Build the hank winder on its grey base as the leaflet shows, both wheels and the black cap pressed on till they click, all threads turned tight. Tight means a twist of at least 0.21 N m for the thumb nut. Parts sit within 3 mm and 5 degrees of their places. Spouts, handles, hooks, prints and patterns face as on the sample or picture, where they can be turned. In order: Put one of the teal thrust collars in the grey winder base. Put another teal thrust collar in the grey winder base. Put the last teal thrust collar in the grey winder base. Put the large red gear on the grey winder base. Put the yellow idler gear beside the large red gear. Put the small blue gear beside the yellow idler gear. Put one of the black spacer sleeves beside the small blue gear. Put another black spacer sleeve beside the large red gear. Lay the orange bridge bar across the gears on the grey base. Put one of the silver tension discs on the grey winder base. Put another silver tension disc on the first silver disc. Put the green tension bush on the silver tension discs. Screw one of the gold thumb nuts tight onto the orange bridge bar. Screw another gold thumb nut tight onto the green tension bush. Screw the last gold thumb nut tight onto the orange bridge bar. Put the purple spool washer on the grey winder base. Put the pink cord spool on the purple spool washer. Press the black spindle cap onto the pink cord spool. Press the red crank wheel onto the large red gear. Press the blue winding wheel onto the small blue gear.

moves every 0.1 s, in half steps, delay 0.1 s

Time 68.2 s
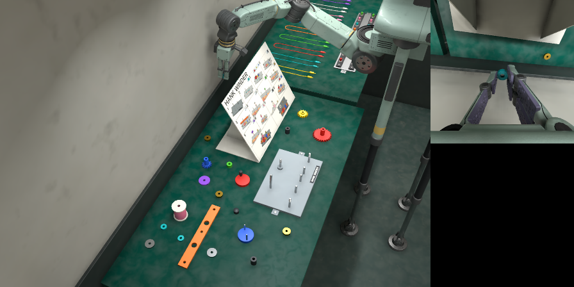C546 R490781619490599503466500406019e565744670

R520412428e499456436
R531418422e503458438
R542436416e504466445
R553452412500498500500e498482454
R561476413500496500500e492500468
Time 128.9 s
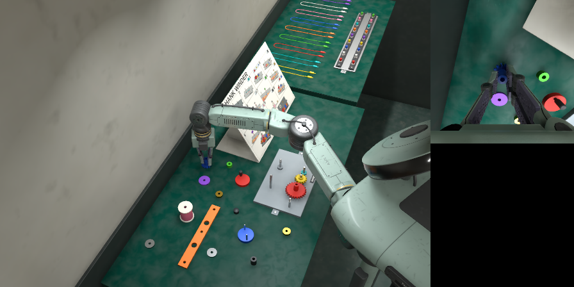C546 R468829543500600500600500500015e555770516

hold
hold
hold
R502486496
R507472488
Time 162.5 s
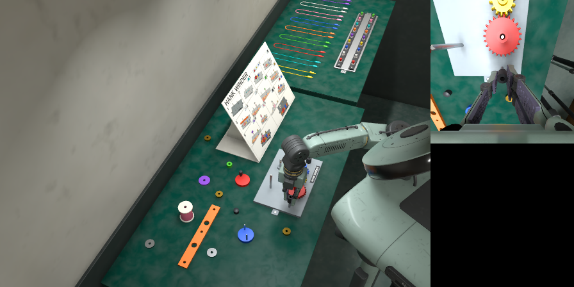C546 R544820488500600500590500457017e630775509

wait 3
R500498500
R500494500
R500492500
hold
R500502500
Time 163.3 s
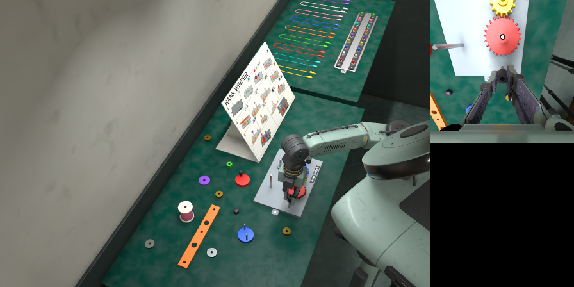C546 R544819488500600500590500457017e630774509

R500508500
R500512500
R500512500
R500512500
R500512500
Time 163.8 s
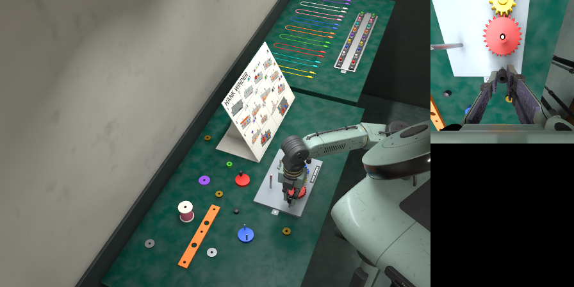C546 R544821488500600500590500457017e630776509

R500512500
R500512500
R500512500
R500510500
R500512500
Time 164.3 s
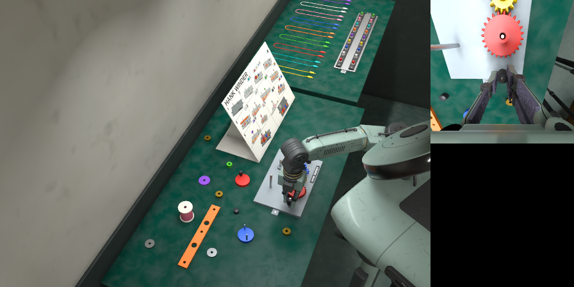C546 R544825488500600500590500457017e630777509

R500512500
R500512500
R500512500
R500512500
R500510500
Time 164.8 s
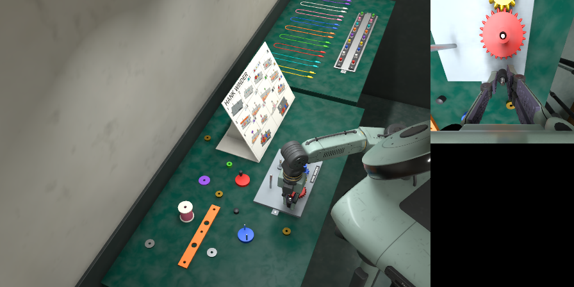C546 R544828488500600500590500457017e631779509

hold
hold
hold
R500500500500500500514
hold
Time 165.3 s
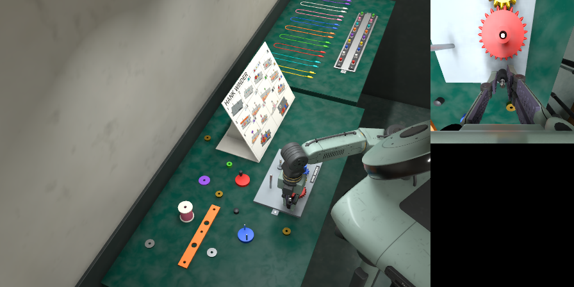C546 R544829488500600500590500457019e631780509

hold
hold
hold
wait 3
R500482500
R500462500e498474499
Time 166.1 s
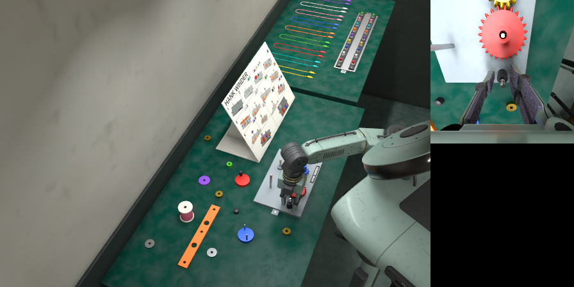C546 R544828487500600500590500457031e631779509

R491442496e485458504
R473434491
R442444482
R415466475500500500521
R397482467e378456537
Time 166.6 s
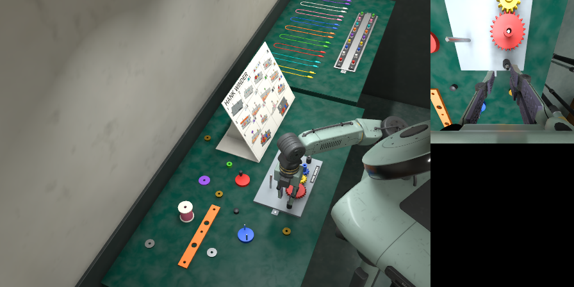C546 R536814485500600500590500457031e617768515

R395494466e373462526
R397502467e379472518
R397508467e381482510
R397510467e384488503
R394514468e384494496
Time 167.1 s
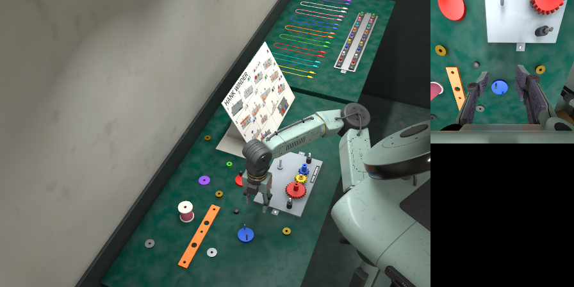C546 R509814476501600500590499457052e585761519

R392516467e385494488
R394518468
R397520467
R396524469
R398528469e403512467
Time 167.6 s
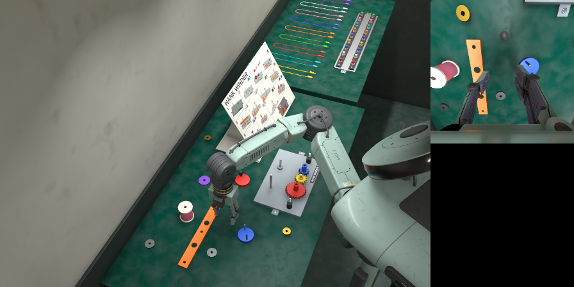C546 R482818468501600500590499457052e556762514

R402532469e409512463
R431536479e437514473
R465538491
R487530499
R497520501
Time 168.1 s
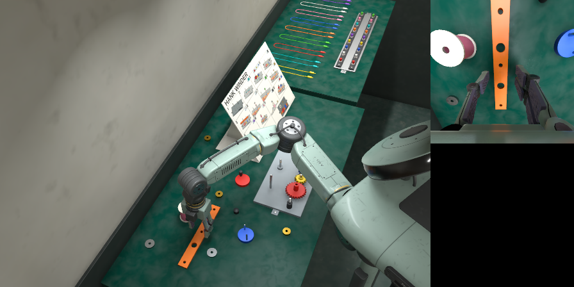C546 R464826462500600500590500457052e542765509

R500508500
hold
hold
hold
R500516500
R500530500500500500489
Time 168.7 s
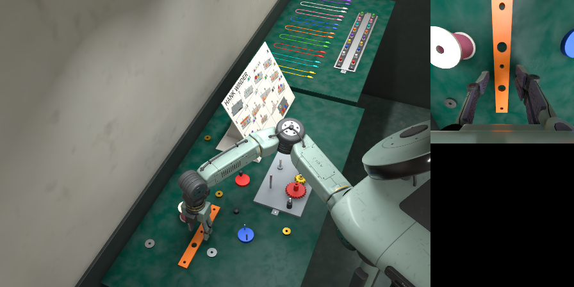C546 R464828462500600500590500457052e542767509

R500530500
R500518500
R500508500
hold
hold
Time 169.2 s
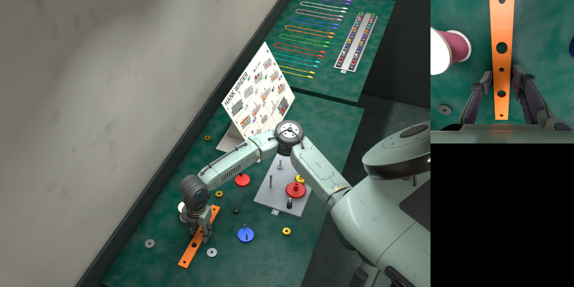C546 R464833462500600500590500457041e541769509

R500500500500500500460
hold
hold
hold
hold
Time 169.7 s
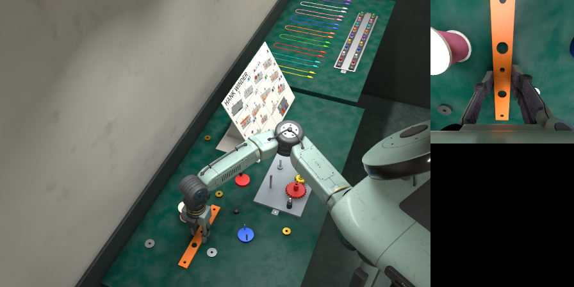C546 R464833462500600500590500457034e541769509

hold
hold
hold
hold
hold
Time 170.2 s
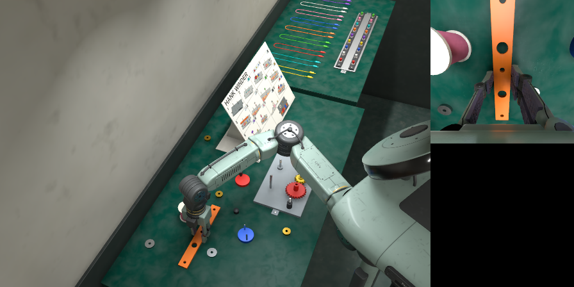C546 R464833462500600500590500457033e541769509

R503484503
R509468508
R530460526e536474513
R548460545e560474523
R563460562e577478528
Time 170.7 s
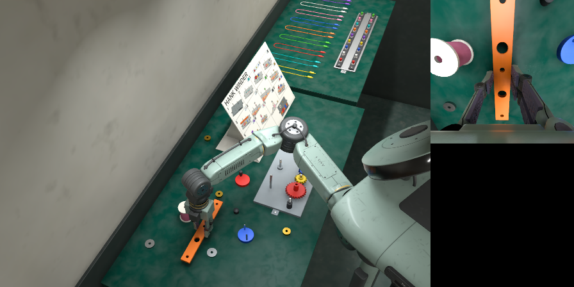C546 R469826467499600500590501457033e548765512

R570460569e590482530
R574462571e593486527
R575464569e595488521
R578466568e591492515
R581468565e596494510
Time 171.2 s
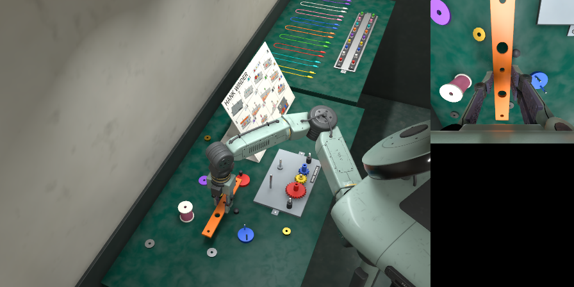C546 R489817485499600500590501457033e573762518

R586466563e600494506
R588468559e600496499
R592470554e601498493
R594472549e601502489
R595474543e598504483
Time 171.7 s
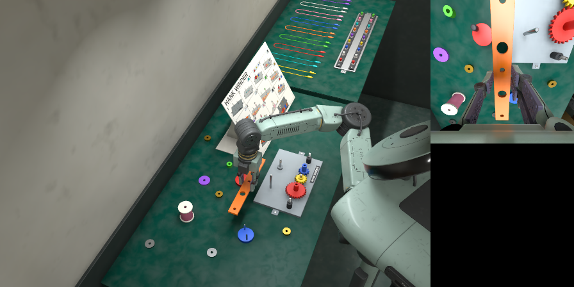C546 R512808500499600500590501457033e600761518

R600478541e601510478
R602482535e607490463
R604484531e611476449
R606490528e605492447
R602502526e596510448
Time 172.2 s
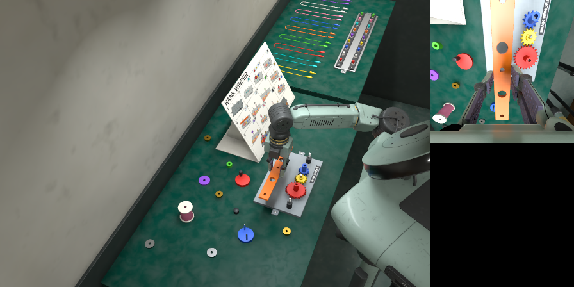C546 R539804509499600500590501457033e628760508

R597522526e593504440
R586540523e582506441
R553550514e547518466
R521550507e523522488
R503534503
